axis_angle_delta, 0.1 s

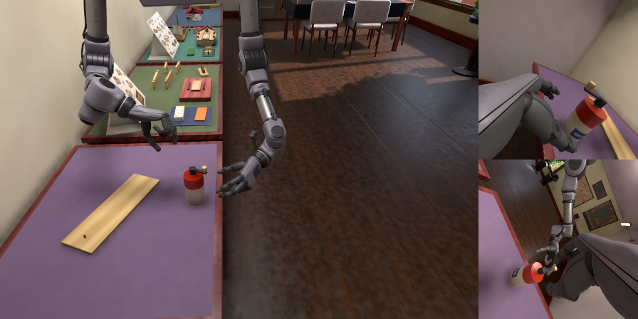R 341 -106 216, 40 25 -88, -18 97 19, 23, tips 15 20 124, 23 73 125, 5 43 74, -11 40 66, -27 37 59. L 390 47 76, -18 -91 -38, -98 19 0, 92, tips 15 6 124, 25 -101 126, 5 -101 125, -11 -40 66, -27 -38 59. Base. Camera 1152 -79 706, -79 20 -58, 24 97 -1

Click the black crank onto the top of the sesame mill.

right position: -0.2 -0.6 0.2; gripper: 2.3; thumb: 0.0 0.0 0.0; index: 0.0 0.0 0.0; middle: 0.0 0.0 0.0; ring: 0.0 0.0 0.0; little: 0.0 0.0 0.0
left position: 0.4 2.1 2.2; rotation: -1.00 0.06 0.03 0.3; gripper: 9.1; thumb: 0.0 0.0 0.0; index: 0.0 0.2 0.0; middle: 0.0 0.2 0.0; ring: 0.0 0.0 -0.1; little: 0.0 0.0 0.0
base: 0.0 0.0 0.0
